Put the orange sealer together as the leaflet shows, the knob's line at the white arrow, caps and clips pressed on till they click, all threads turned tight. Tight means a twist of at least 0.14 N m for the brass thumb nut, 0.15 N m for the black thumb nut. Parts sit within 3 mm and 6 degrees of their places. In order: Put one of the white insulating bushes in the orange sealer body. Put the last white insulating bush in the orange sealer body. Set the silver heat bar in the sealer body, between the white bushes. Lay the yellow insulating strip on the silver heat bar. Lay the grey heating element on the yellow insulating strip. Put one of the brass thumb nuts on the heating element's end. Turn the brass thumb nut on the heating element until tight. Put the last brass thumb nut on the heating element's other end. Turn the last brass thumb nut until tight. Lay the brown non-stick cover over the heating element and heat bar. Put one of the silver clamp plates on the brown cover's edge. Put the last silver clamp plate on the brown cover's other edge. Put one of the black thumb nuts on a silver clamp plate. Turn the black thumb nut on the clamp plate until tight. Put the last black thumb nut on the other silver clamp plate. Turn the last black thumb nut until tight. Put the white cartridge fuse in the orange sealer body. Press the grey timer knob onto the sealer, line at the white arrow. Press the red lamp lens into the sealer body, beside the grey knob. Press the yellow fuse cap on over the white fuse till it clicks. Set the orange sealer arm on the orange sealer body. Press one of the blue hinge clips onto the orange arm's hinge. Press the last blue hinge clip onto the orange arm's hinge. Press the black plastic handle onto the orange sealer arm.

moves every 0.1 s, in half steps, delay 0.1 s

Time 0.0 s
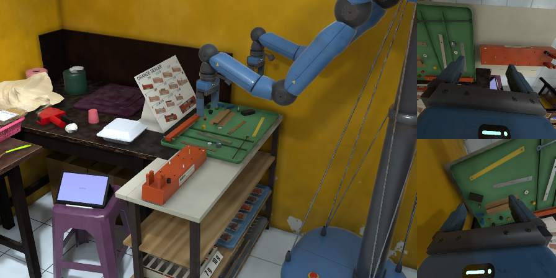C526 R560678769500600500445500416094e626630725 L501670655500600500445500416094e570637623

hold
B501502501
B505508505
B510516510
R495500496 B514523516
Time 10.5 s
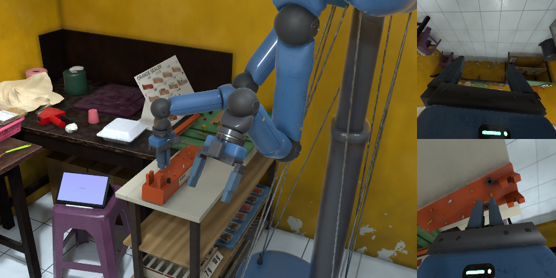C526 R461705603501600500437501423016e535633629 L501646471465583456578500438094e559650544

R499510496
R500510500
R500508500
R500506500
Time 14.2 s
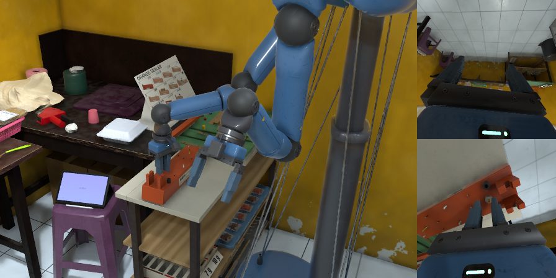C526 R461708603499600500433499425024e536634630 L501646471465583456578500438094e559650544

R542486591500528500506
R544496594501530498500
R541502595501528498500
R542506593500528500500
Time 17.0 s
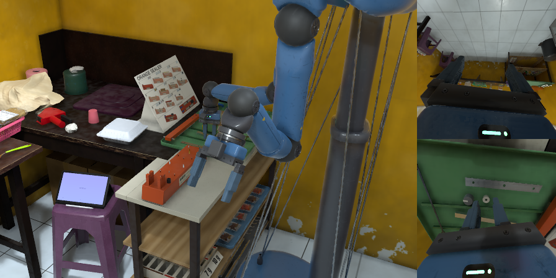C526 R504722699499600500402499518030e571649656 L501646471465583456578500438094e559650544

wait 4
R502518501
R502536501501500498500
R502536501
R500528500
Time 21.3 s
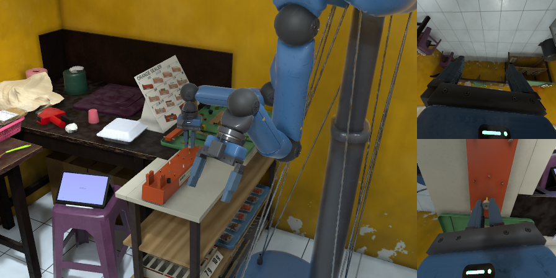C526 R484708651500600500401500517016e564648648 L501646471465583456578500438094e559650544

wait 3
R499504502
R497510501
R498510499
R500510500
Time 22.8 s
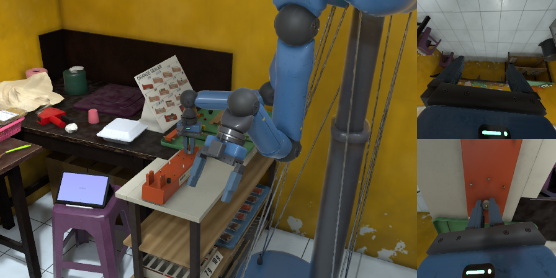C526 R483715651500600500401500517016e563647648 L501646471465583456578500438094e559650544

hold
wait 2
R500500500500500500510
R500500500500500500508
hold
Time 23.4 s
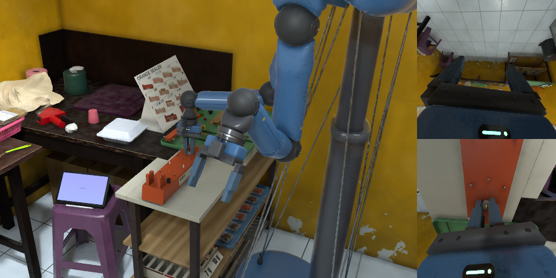C526 R483715651500600500401500517017e563647648 L501646471465583456578500438094e559650544

hold
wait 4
R501476503500498500500
R506454508500494500500
R518448537500482500500
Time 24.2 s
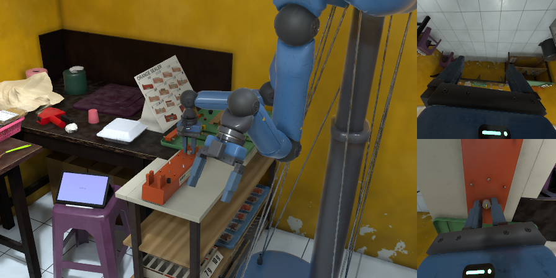C526 R483713652500600500401500516024e563647648 L501646471465583456578500438094e559650544

R529452568500466500512
R537470587500454500500
R542490598501450498500
R546504601501448498500
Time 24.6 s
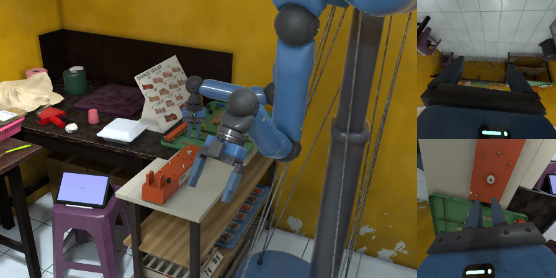C526 R489703664499600500400499493024e568648650 L501646471465583456578500438094e559650544

R544510600502448501500
R542516599502448501500
R544520600503448499500
R544524598503448499500
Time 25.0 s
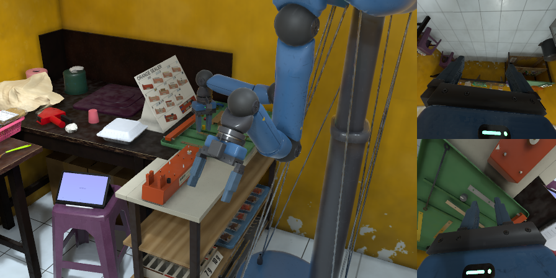C526 R498705687499600499411499455036e572649653 L501646471465583456578500438094e559650544

R541528595503450499500
R536528585501456498500
R530526570500464500500
R522522549502474501500
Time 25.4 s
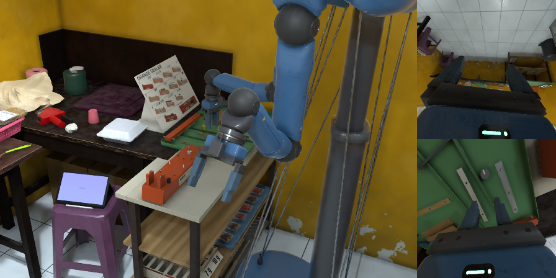C526 R508711707500600499434499425036e571648658 L501646471465583456578500438094e559650544

R513518531503484499500
R505514516
R501510504
R500508500
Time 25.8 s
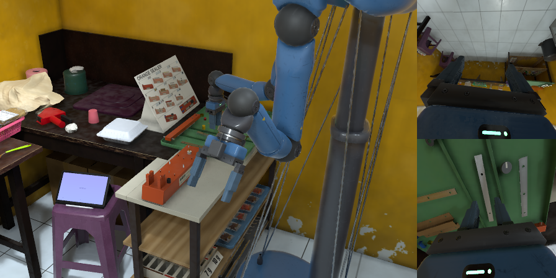C526 R511715715500600500444500417036e570648661 L501646471465583456578500438094e559650544

R500508500
R500506500
R500504500
hold
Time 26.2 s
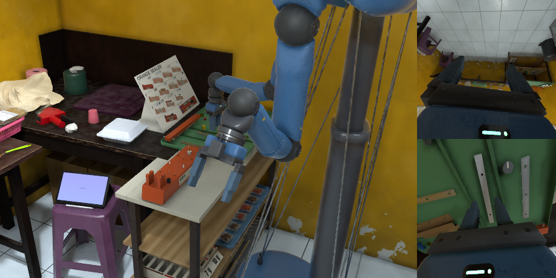C526 R511717715500600500444500417036e569648662 L501646471465583456578500438094e559650544

hold
hold
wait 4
R497524501499498502492
R495546503
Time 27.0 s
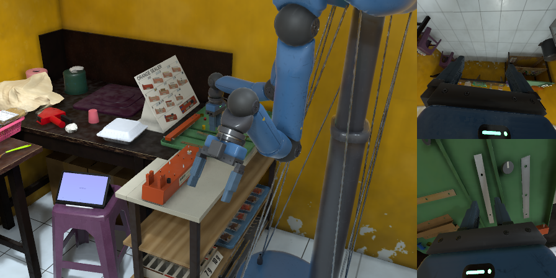C526 R511718715500600500444500417036e569648662 L501646471465583456578500438094e559650544

R494546504
R496538505
R499530502
R500522500
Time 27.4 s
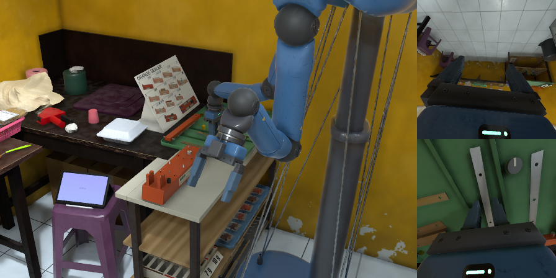C526 R510728716500600499445499417028e567647664 L501646471465583456578500438094e559650544

R501512498
hold
hold
R500500500500500500472
hold
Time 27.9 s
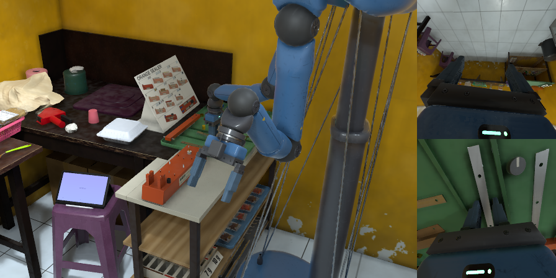C526 R510730715499600500445499417028e566647664 L501646471465583456578500438094e559650544

hold
hold
hold
hold
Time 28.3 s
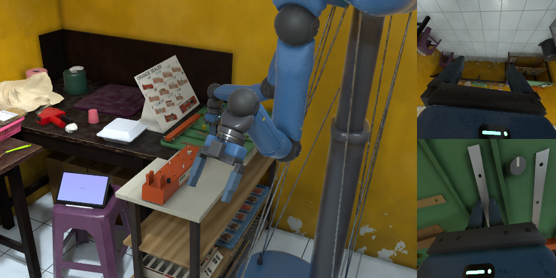C526 R510730715499600500445499417015e566647665 L501646471465583456578500438094e559650544

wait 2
R499480497
R497458491500504500500
R484448464500516500500
R472450436500528500500
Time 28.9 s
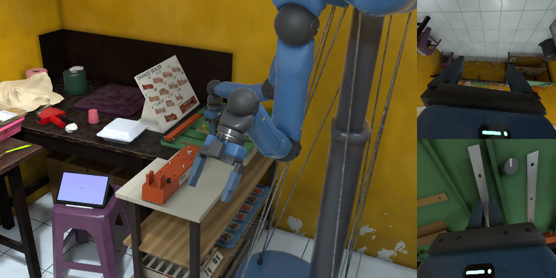C526 R509724714499600500442499418015e568647663 L501646471465582456578500438094e559650544

R467456420500536500500
R463460411500540500500
R460466409498542499500
R460470408498542499500
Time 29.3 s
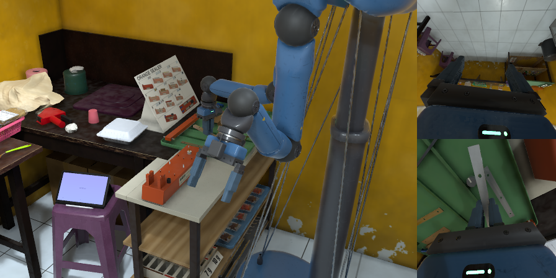C526 R501715695500600501422500438015e571649656 L501646471465583456578500438094e559650544

R460472408497542501500
R460474408499542502500
R459476405500542500500
R459478405498542499500
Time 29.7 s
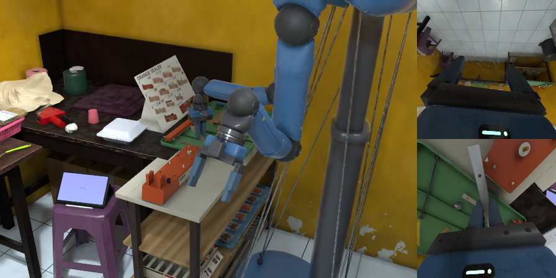C526 R493709675500600501406500466015e570649652 L501646471465582456578500438094e559650544

R457480404497544501500
R459484405497544501500
R459486405500542500500
R459488405500542500500
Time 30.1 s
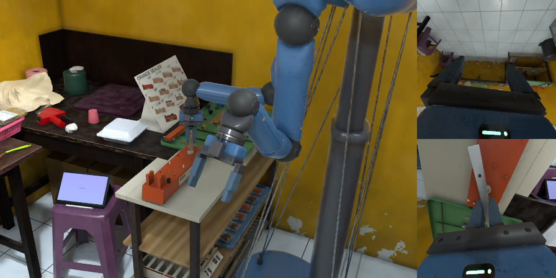C526 R484705654500600501400500498015e564648649 L501646471465583456578500438094e559650544

R459492405497542501500
R460498409497542501500
R464506421499536502500
R472514436500528500500
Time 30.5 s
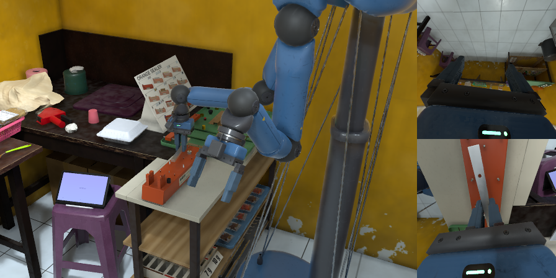C526 R475704634500600501405500530015e555645644 L501646471465583456578500438094e559650544

R484520459500518500500
R492522480499510502500
R496518492
R501512498
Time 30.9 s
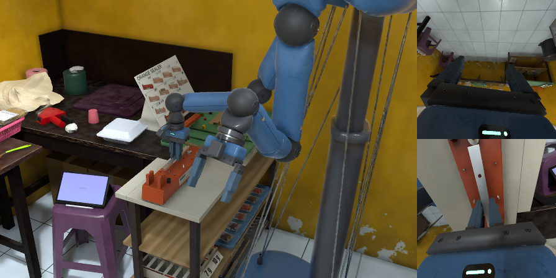C526 R471709626500600501409499541015e550643640 L501646471465583456578500438094e559650544

R502510501
R501510503
R499506502
R500502500
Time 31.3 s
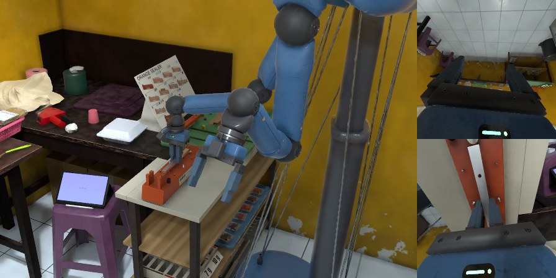C526 R471711626499600501409499541015e550643640 L501646471465583456578500438094e559650544

R500502500
hold
hold
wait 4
R502504501498502499500
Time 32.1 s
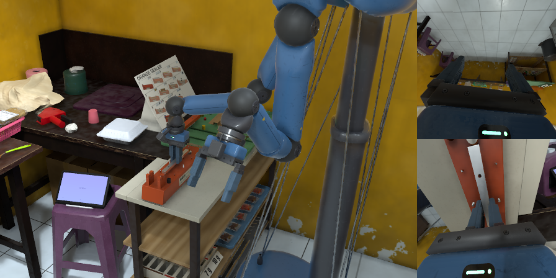C526 R471712626499600501409499541015e549643640 L501646471465583456578500438094e559650544

R504508499
R503510499
R500510500
R500510500
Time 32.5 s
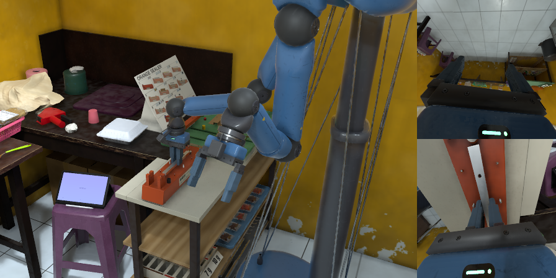C526 R472714626500600500409500542015e550643640 L501646471465583456578500438094e559650544

R500510500
R500506500
hold
hold
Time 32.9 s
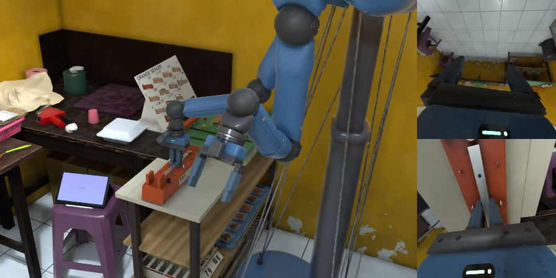C526 R472716626500600500409500542015e549642640 L501646471465583456578500438094e559650544

hold
hold
R500500500498500499510
R500500500498500499507
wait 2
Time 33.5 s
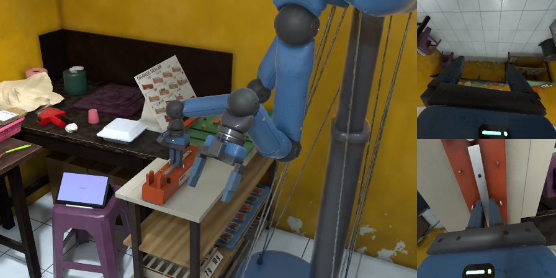C526 R472716626500600499409500542015e549642640 L501646471465583456578500438094e559650544

hold
hold
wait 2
R503478503
R508456509
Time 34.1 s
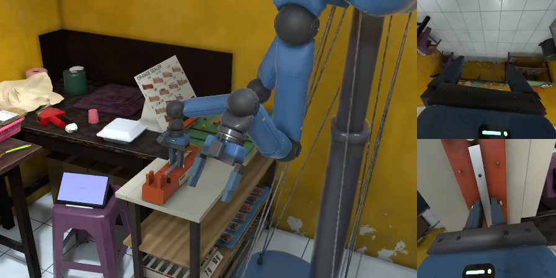C526 R472715626500600499409500542022e549642641 L501646471465583456578500438094e559650544

R525450533
R546454559501498498500
R560466576
R566478584500498500500
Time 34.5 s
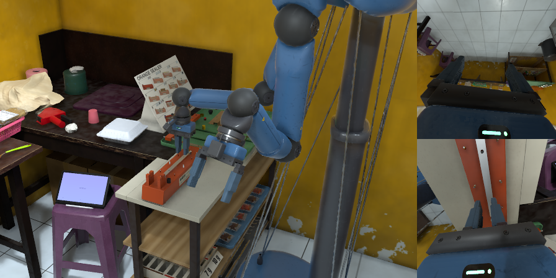C526 R479705635500600499409500541022e556645643 L501646471465583456578500438094e559650544

R567486586502496501500
R567490586503496499514
R565492586501498498500
R566494584501498498500
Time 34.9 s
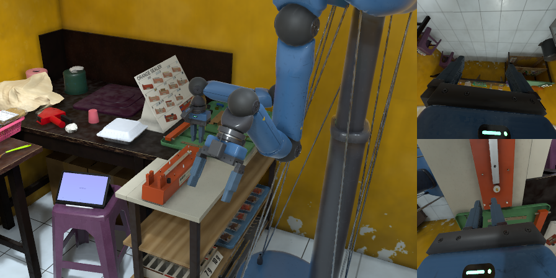C526 R493701654500600499408500539022e571649648 L501646471465583456578500438094e559650544

R567498586
R569500587503498499500
R567500586502496501500
R567500586
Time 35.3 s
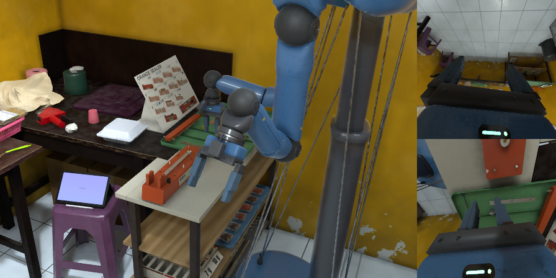C526 R508701672500600499407500538036e582650648 L501646471465583456578500438094e559650544

R567502586501498498500
R567502586501498498500
R567504586503496499500
R567504586
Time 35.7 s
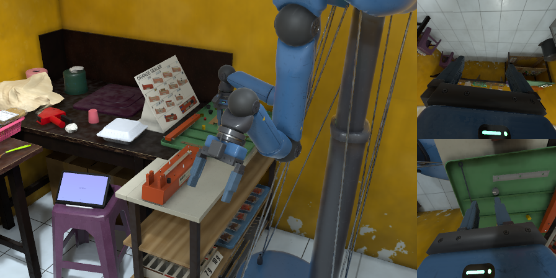C526 R523701691500600499407500536036e587650646 L501646471465583456578500438094e559650544

R567504586501498498500
R567506586501498498500
R567508586503498499500
R566506588503496499500
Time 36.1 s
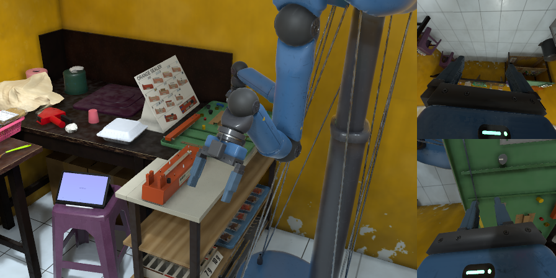C526 R537702710500600499406500534036e586650647 L501646471465583456578500438094e559650544

R567508586
R567510586501498498500
R567510586501498498500
R565510586503496499500
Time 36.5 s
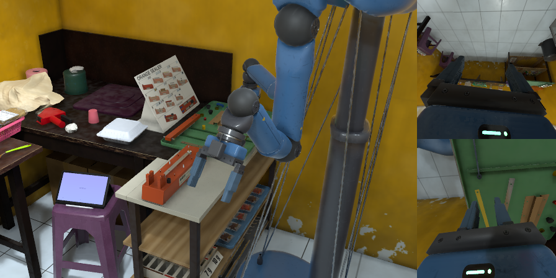C526 R552704729500600499405500532036e582650654 L501646471465583456578500438094e559650544

R558510575
R548510561
R534510544500498500500
R522510530
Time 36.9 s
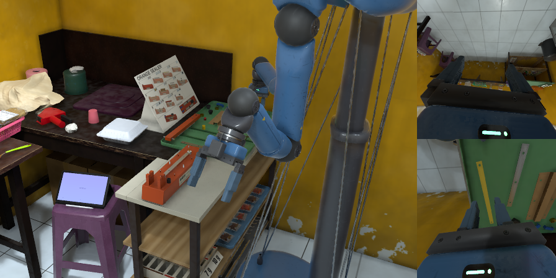C526 R563706744500600499405500530036e581648665 L501646471465583456578500438094e559650544

R510508516
R503508503
R502508501
R500508500
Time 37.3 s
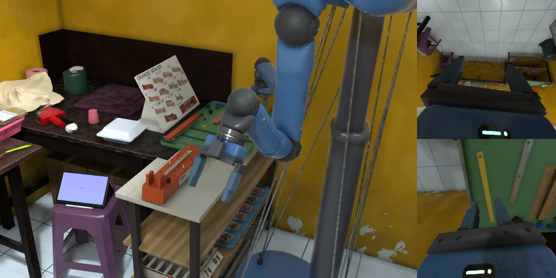C526 R565709747500600499404500530036e581648669 L501646471465583456578500438094e559650544

R500506500
R500504500
hold
hold
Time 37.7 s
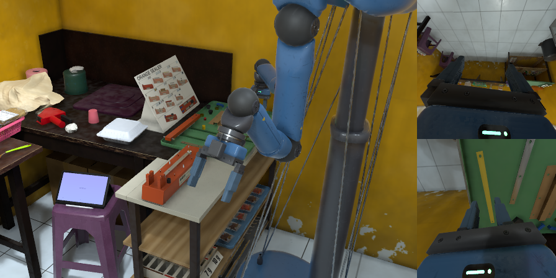C526 R565710747500600499404500530036e581648668 L501646471465583456578500438094e559650544

R500500500
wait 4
R501524498500500500492
R499550497
R497562497
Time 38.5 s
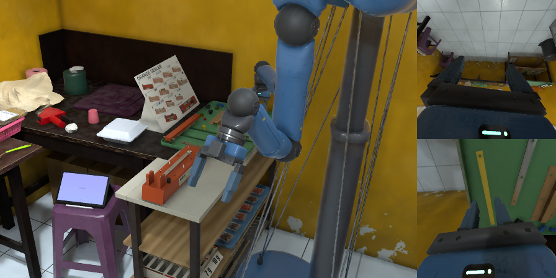C526 R566714746500600499405500530036e581648669 L501646471465583456578500438094e559650544

R499564497
R499556497
R499542497
R501532498
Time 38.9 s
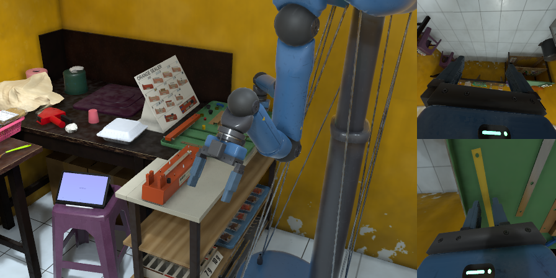C526 R565727746500600499405500530028e581647670 L501646471465583456578500438094e559650544

R501524498
R500512500
hold
hold
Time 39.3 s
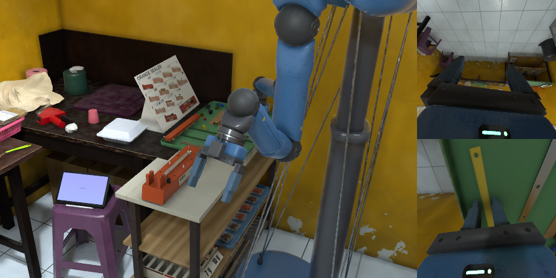C526 R565731746500600500405500530028e580647672 L501646471465583456578500438094e559650544

hold
R500502500500500500485
hold
hold
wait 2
